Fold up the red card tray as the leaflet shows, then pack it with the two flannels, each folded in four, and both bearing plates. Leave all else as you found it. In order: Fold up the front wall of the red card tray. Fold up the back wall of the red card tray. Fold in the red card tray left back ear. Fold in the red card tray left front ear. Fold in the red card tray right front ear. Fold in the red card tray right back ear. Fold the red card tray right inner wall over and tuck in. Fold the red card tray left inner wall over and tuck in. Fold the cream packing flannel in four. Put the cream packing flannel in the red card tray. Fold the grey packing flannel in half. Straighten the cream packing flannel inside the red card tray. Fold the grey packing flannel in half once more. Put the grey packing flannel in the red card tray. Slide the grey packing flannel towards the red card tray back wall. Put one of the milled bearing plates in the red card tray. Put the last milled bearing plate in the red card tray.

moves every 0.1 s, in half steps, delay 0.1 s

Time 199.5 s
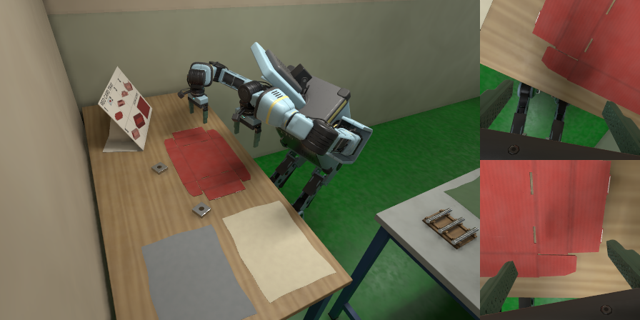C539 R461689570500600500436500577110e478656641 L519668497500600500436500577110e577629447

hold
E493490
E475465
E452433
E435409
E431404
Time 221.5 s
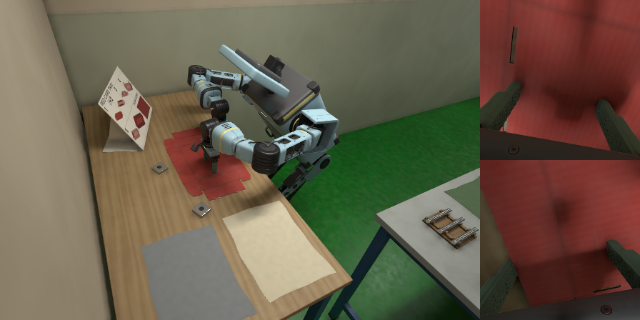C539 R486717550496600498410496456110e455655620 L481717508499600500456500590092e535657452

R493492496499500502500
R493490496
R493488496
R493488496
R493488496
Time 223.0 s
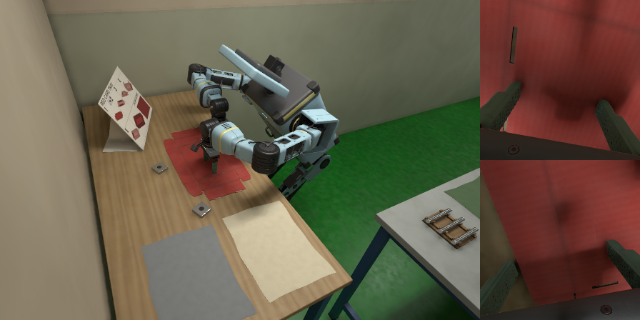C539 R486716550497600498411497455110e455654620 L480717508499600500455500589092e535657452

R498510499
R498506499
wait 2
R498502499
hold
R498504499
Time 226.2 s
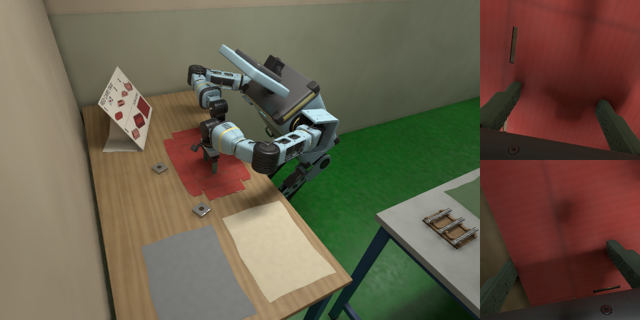C539 R486717550498600499411498455110e455655620 L480717508499600500455500589092e535657452

R493494496
R493494496
hold
hold
hold
R494496495
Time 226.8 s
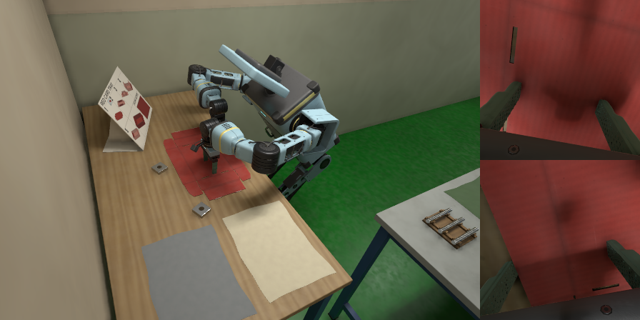C539 R486716550498600499411498455110e455654620 L480717508499600500455500589092e535657452

R492492494
R490490493499500502500
R490490493
hold
R496498498
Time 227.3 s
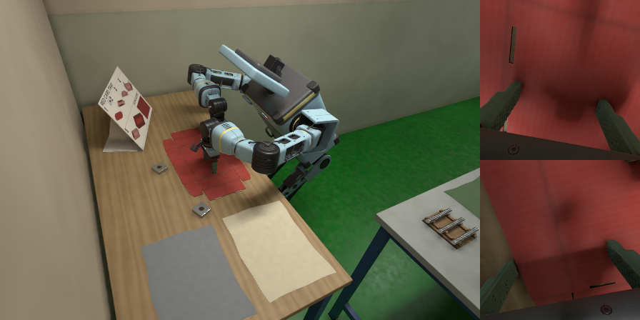C539 R484714549498600499411497455110e455653620 L480717508499600500455500589092e535657452

hold
hold
R501500498 L498510499500498496503
R502500496 L494500499500490496506
R504498496 L487494498499484497500
R504498496499500502500 L486488497499482497500
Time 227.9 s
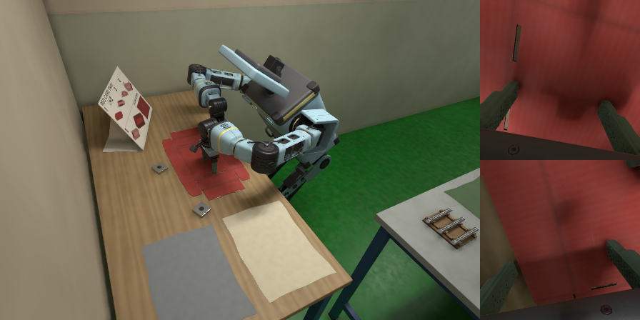C539 R485714549498600499411497455110e455653619 L479716507501600500449500586098e534657453

R506498496 L483488498500480500500
R507500495 L482494500500478500505
R506500492 L480498499500474500500
R506500492499500502500 L480498499500472500500
R508500493 L479498501500470500500
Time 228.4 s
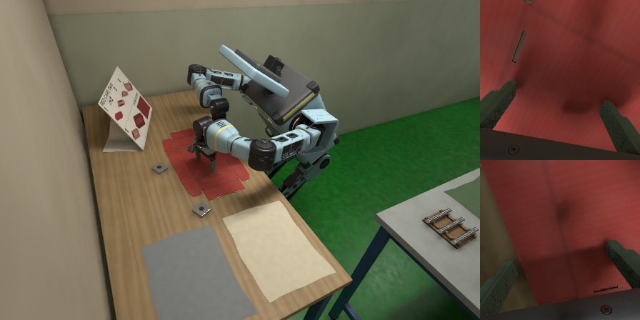C539 R487713547496600498411496455110e455653616 L474715507502600501431501572103e532656456

R508498493499498502500 L478498500499468502504
R508498493 L478498500499468502500
R508500493 L477498502500466500500
R509502491 L477498502500466500500
R507502490 L475500501500464500503
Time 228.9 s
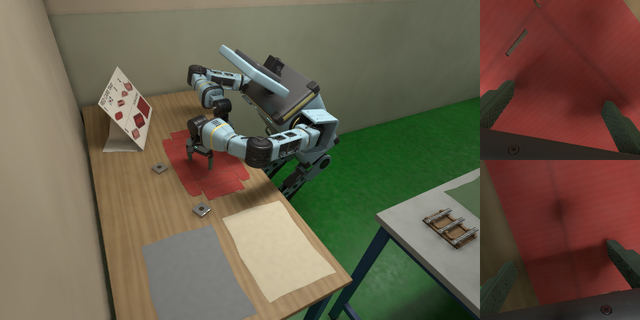C539 R489713545495600498411495454110e456652613 L468714508501600501412501547107e528656460

R507500490 L474500503500464500500e486490520
R507500490 L476500504500464500500e486490520
R507502490 L476498504499464502500e487496518
R507502490 L476500504499464502500
R507504490 L476502504500464500500
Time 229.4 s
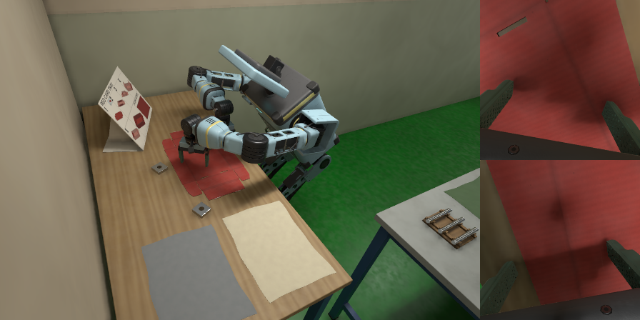C539 R491713542495600498411495454110e456652610 L461714508501600501401500514110e525655465

R507506490 L476504504500466500500
R505504489 L477502506500468500500
R504504491 L477504506500468500500
R504504491 L478506505500470500500
R504504491 L479508505500472500500
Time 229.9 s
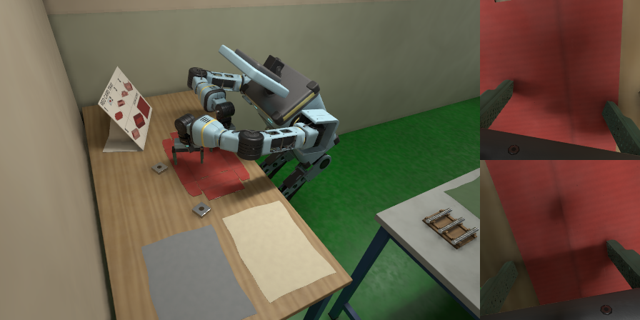C539 R492714540495600498411495454110e457653607 L455715510501600501401501485110e522656469

R504504491 L481510506500474500500
R504504493 L484510505500476500500
R501504494 L484508505500478500500
R501504494e504492491 L485506504500482500500
R503504495e504492493 L487506503500484500500
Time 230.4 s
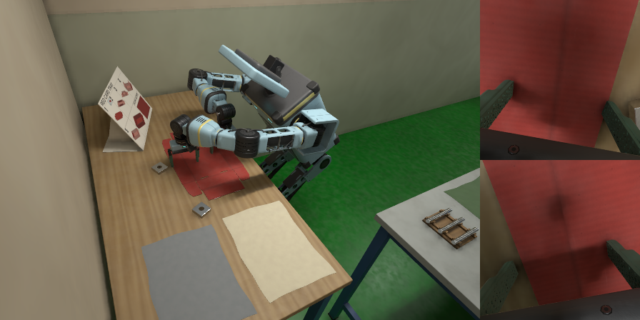C539 R493716537495600498411495454110e457653604 L450717511501600502408502461109e518657475

R503502495e500502496 L489508504500486500500
Re500502496 Le496502507
hold
R498500499
hold
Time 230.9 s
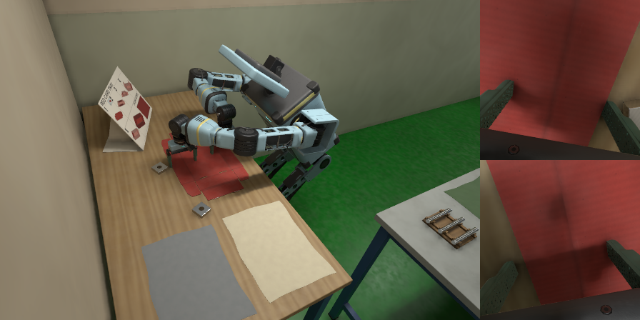C539 R493716537495600498411495454110e458653603 L448717512500600501411501455110e517657477

hold
R496502498
R493504496 L501508498500500496500
R493506496 L501510498501500494500
R493504496
R493504496 L503512499501500494500
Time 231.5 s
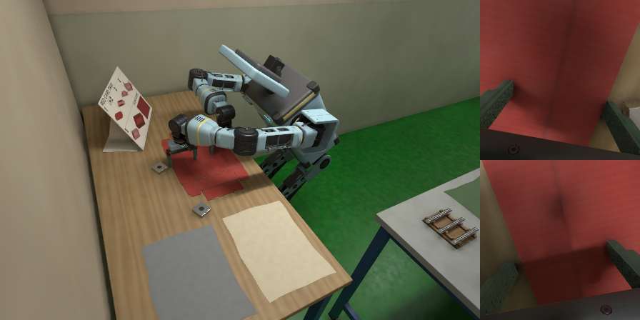C539 R493716536495600498411495454110e458653603 L448717512501600501411501455109e517657477

R493504496 L503514499
R493502496
R493502496
R495502497
R495502497
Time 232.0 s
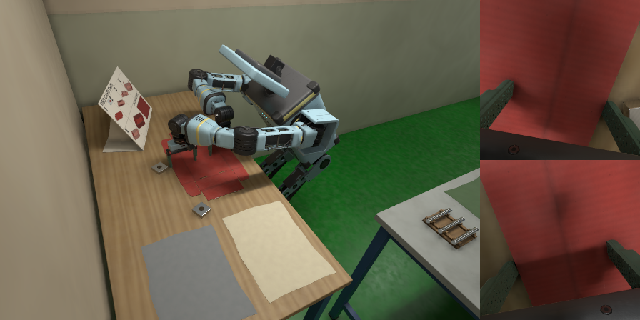C539 R491717536496600498411495454110e457654604 L448717512501600501411501455109e517657478

R495502497
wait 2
R495502497
R493502496499500502500
R491502496 L503514499502500496500
R491502496
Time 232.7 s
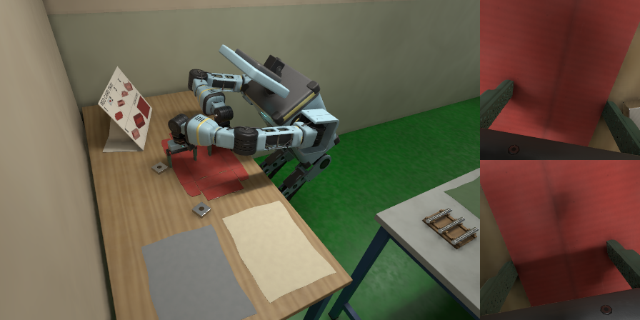C539 R491717535496600498411495454110e457654604 L448717512501600501411501454110e517657477

R489502495 L504514500500500496500
R489502495
R489502495 L506514501
hold
hold
R489500495 L506514501502502496500
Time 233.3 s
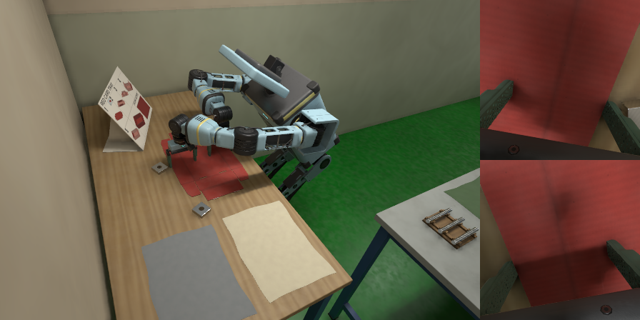C539 R490717535497600498411496454110e457654604 L448717512500600500411500454110e517657477

R489496495
R489494495 L508516502
R489490495 L508516502499500497500
R487490494
R487488494
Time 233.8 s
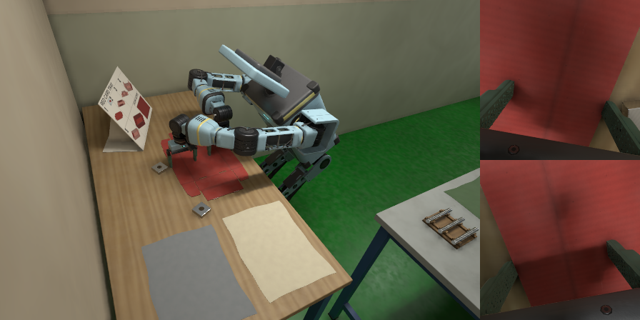C539 R490716535496600498411496454110e457654604 L449717512500600500411500454110e517657477

R489490495
R489490495
R489492495
hold
hold
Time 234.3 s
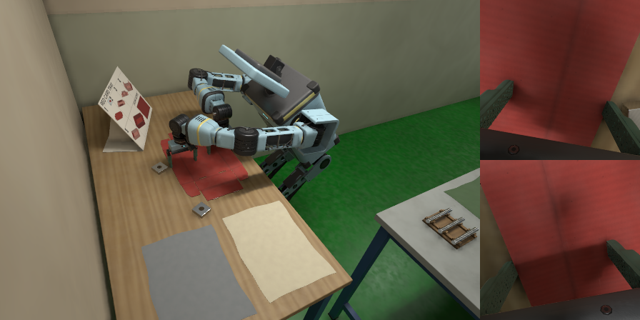C539 R490714535496600498411496454110e458653604 L448717512500600500411500454110e517657477

L504520502
L504522502
L504524502
L504526502
R487494494
R487492494
R486490493
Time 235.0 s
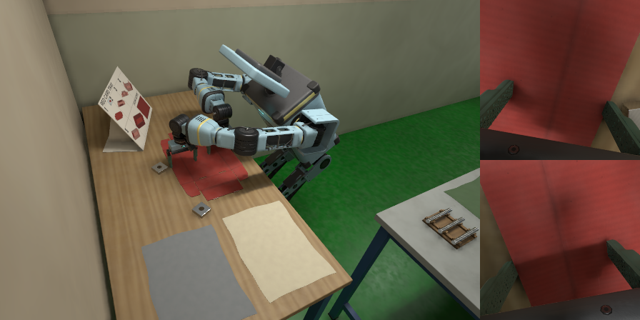C539 R489713535496600498411496454110e458653604 L448717512500600500411500454110e517657477

R486490493
R484488492
R484488492
R484492492
hold
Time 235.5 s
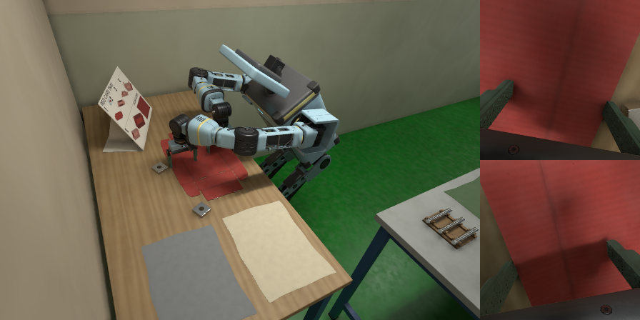C539 R489711534497600498411496454110e458652604 L448717512500600500411500454110e517657477

hold
hold
R486496493
R484492492
R482490491
R482488491
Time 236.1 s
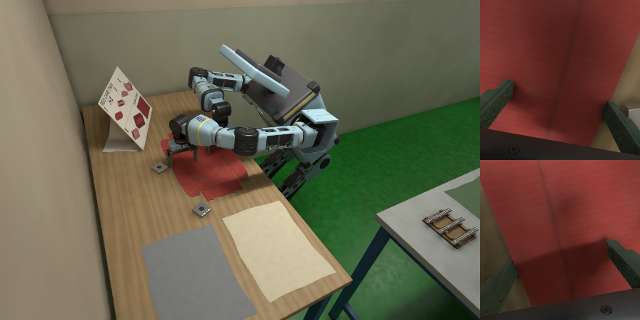C539 R488710534497600498411496454110e458651604 L448717512500600500411500454110e517657477

R480488490
R480488490
R479488489
R479490489
R480492490
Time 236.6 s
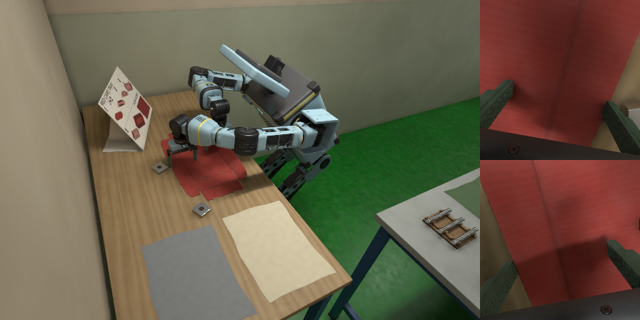C539 R486707533497600498411497454110e458650604 L448717512500600500411500454110e517657477

R480494490
R480496490
R482496491
hold
hold
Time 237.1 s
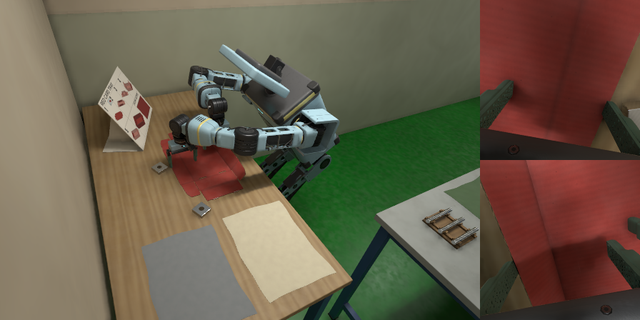C539 R484705532497600498411497454110e458649604 L448717512500600500411500454110e517657477

hold
R487502494496500507496
R487498491496500509491
R487498491494502513500
R485500490494502513492
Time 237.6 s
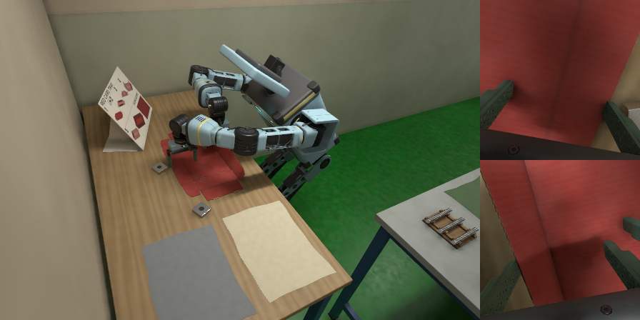C539 R484703532495600498412494454103e458649604 L448717512500600500411500454110e517657477

R483502489493500514500e503484504 L505526503
R483504489492500516491
R482506491492502516500
R482512491492502516491
R482514491489502517500
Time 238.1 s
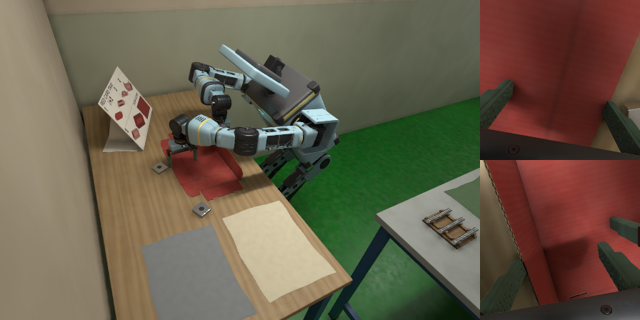C539 R483701531486599493413484454083e459645604 L448717512500600500411500454110e517657477

R482518491488502519491
R482520491490502520500
R484522492491502518492
R486526493493502514500
R489526495496500512494
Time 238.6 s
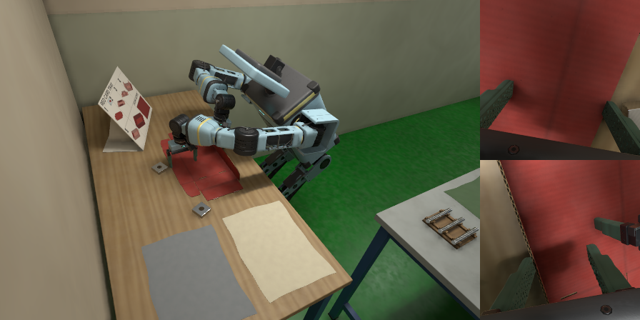C539 R480699530474596486415471456064e460643605 L448717512500600500411500454110e517657477

R491530496
R491528496500500504497
R493530496
R495530497
R496530498
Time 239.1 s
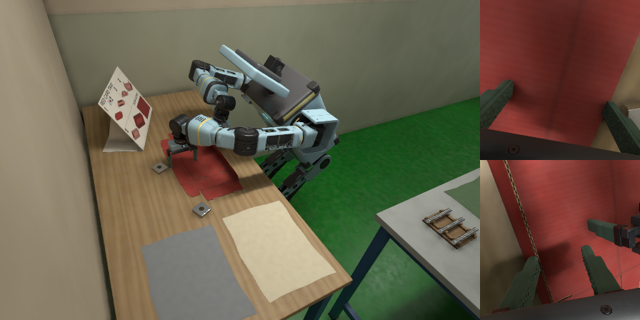C539 R478700529470594485416467457051e460643605 L448717512500600500411500454110e517657477

hold
hold
hold
R502522501
R504516502
R505510503503500499497
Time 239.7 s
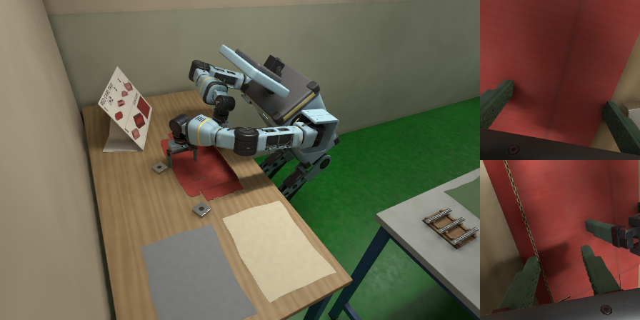C539 R478700529470594485416466457052e460643605 L448717512500600500411500454110e517657477

R509508504
R511504505
R516504508
R520504510
R523506512e504490497
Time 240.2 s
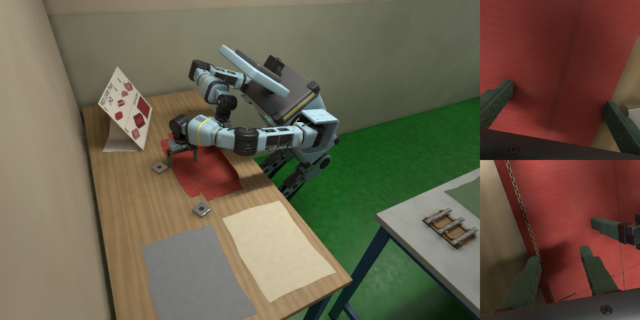C539 R482700531471594485416467457049e460642605 L448717512500600500411500454110e517657477

R523508512
R521508511
R513506506
hold
hold
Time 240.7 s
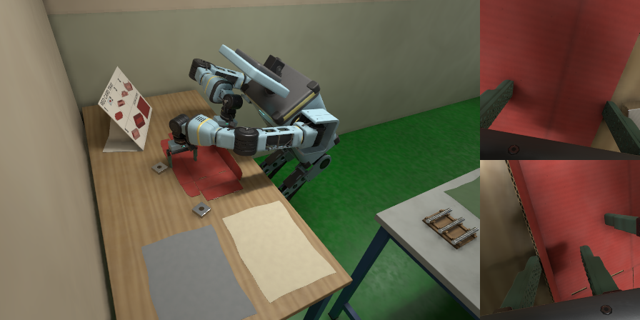C539 R487700533470594486416467457049e461641604 L448717512500600500411500454110e517657477

hold
R505506503
R513508506
R518510509
R521514511
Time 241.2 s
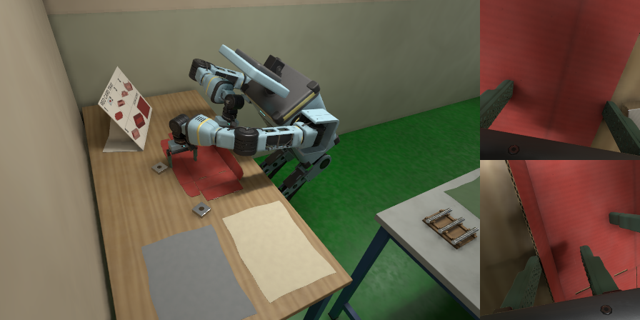C539 R489701534470594486416467457049e461641604 L448717512500600500411500454110e517657477

R523518512
R521518512
R517516511
R513512506
R505508503
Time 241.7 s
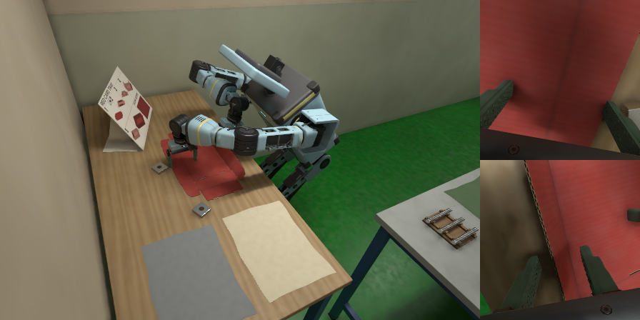C539 R495705537470594485416467457049e461642601 L448717512500600500411500454110e517657477

hold
hold
hold
R487504491500500500496
R476506486499498502491
R475504488
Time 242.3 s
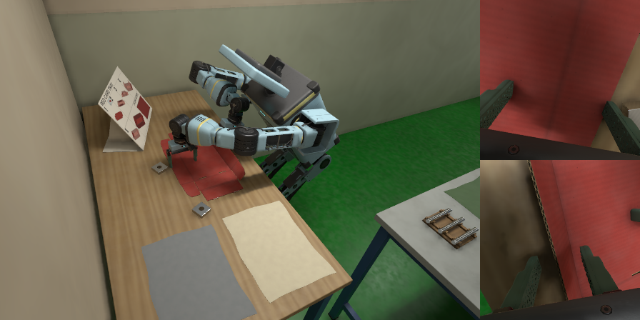C539 R494706537470594486416467457040e461643602 L448717512500600500411500454110e517657477

R480498490500500500495e499496506
R482492491499500502500e503490504
R480490490498500504495
R479492489498500504500
R477496488498500504500
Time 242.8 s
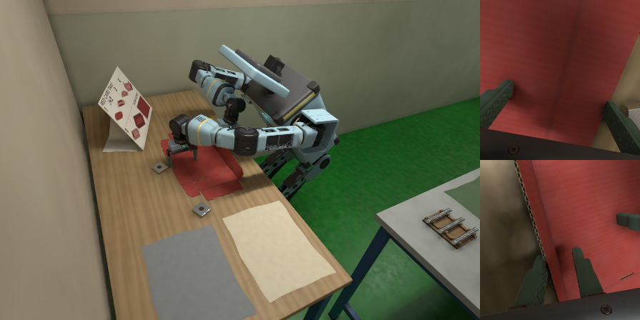C539 R489704534468594484417465457031e461642603 L448717512500600500411500454110e517657477

R473498487
R471502486499500502500
R470508485
R470512485
R473516487
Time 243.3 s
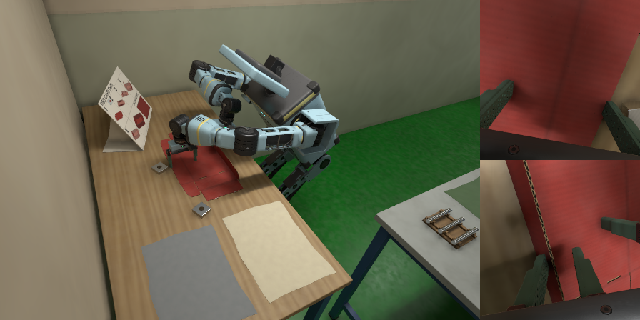C539 R482704531467593484418463457031e460643604 L448717512500600500411500454110e517657477

R475518488
R479520489
R482522491
R487520494
R489518495
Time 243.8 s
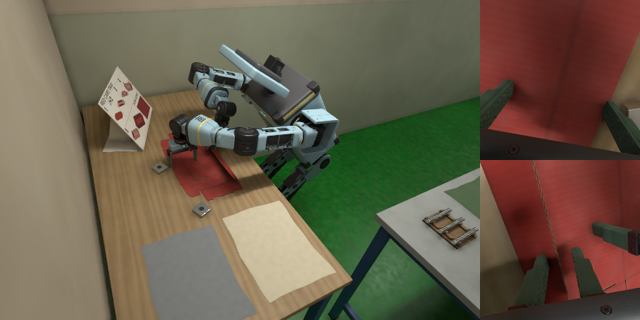C539 R478707529467593484418463457030e459646604 L448717512500600500411500454110e517657477

R491518496
R491518496
hold
R493516496
hold
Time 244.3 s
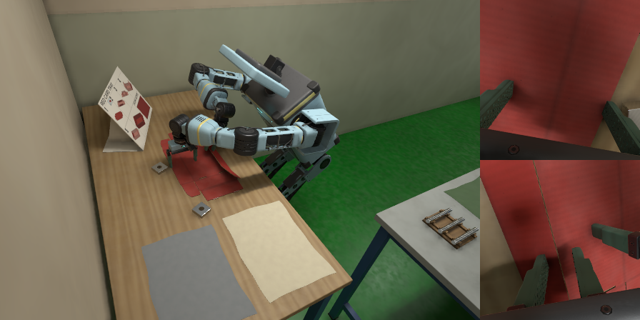C539 R477708528467593484418463457030e459646604 L448717512500600500411500454110e517657477

hold
hold
hold
hold
hold
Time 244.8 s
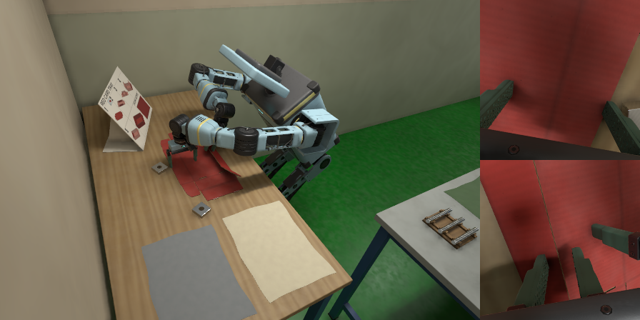C539 R477708528467593484418463457030e459647603 L448717512500600500411500454110e517657477

hold
hold
hold
hold
R497508501
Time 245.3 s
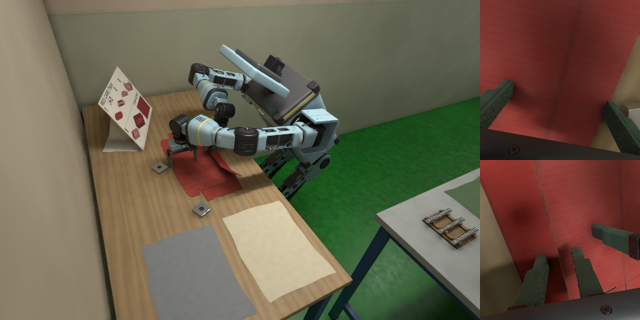C539 R476708528467593484418463457030e459647603 L448717512500600500411500454110e517657477

R500502504499500502500
R507496508e504486502
R514490512
R522486513
R526488515500500500505
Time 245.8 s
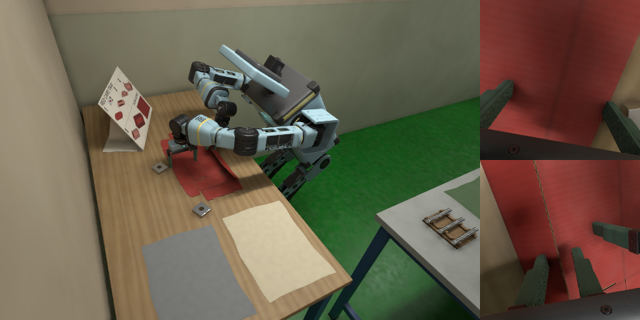C539 R479706529466592483418462457030e460644604 L448717512500600500411500454110e517657477

R528492516
R527496513500500500505
R525500512
R525504512
R521508511
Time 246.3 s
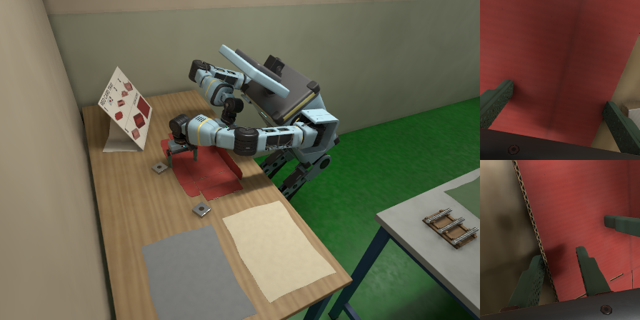C539 R487704534466592483418462457040e460642603 L448717512500600500411500454110e517657477

R516510508
R508508506
hold
R498502499
hold
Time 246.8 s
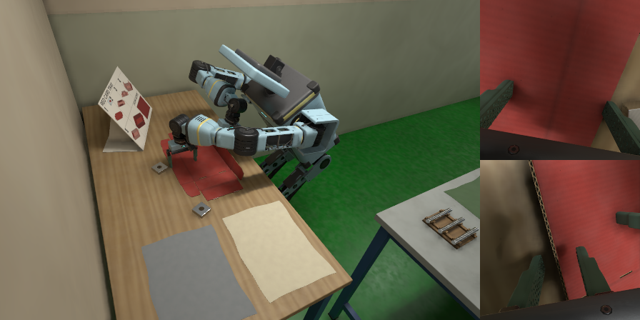C539 R490705535466592483418462457040e461642602 L448717512500600500411500454110e517657477

hold
hold
R504488502504504493504 L505524503
R507474504504508487507 L504522502
R507466504504512484500 L504518502
R506470505504514484505 L504516502
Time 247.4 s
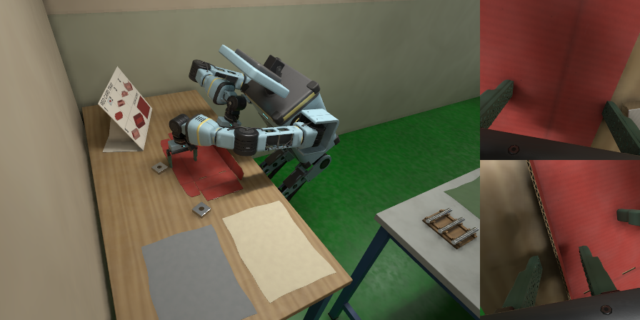C539 R492701536473595487413470461047e461641604 L448717512500600500411500454110e517657477

R503478504503516486500e500492509 L504512502
R502488501502516487504e500490509 L504508502
R500494500501518489500e500496504 L504506502
R499498502500520491505 L504502502
R497498501500524491500 L504500502
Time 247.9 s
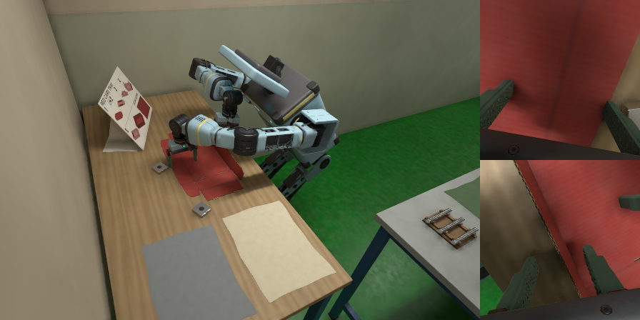C539 R492697537482598491405480476061e461640605 L449717512500600500411500454110e517657477

R494498499500526491505 L502498501
R491498500500526491500 L500494500501502498500
R491500500498528490505 L500492500
R489500499498532490500 L500494500
R489498499499532493504
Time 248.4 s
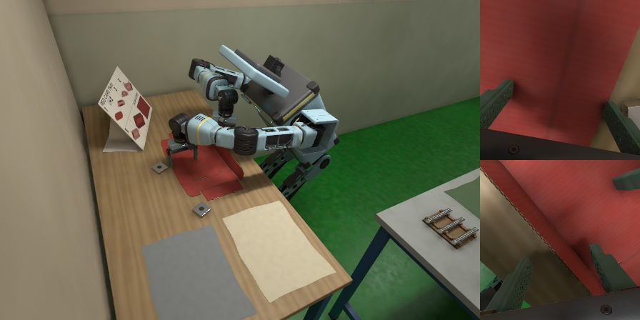C539 R490697537488599494401488499071e460641606 L449716512501600500411501455110e517657477

R487498498501532494500 L498498499
R485500499501534494504 L497496501
R485502499499534493500 L496496504501500498500
R485500499499534493503e500498504 L495498506
R486500497500534496500e502490505 L495498506501500498500
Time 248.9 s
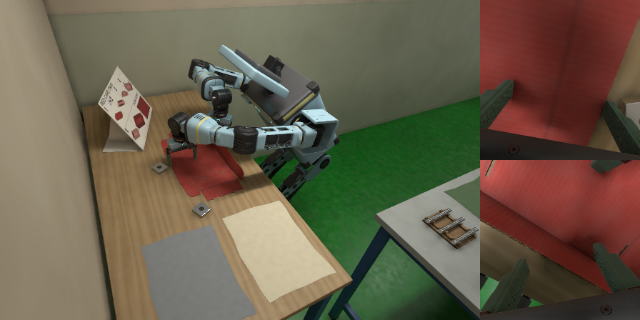C539 R486696536494600497406496534082e459642608 L448715513502600501411502455110e517656479

R487500498500532496503e501496503 L493498505502500496500
R487502498500532496500 L495500506
R485504499500534496500 L494500508501500498500
R485506499502534496500 L493498505501500498500
R484508496501534498504 L493498505
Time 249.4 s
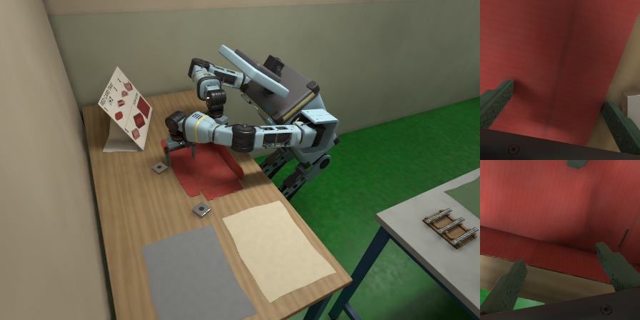C539 R483697536498600498420499559085e459641609 L446714514504600502411504455110e515657482

R486512497501534498500 L495500506501500498500
R486516497499532497500 L496502504
R486518497499528497500 L494502504
R487520498501524498500e500500500 L496502504
R489520499501520498500e500500500 L496502503
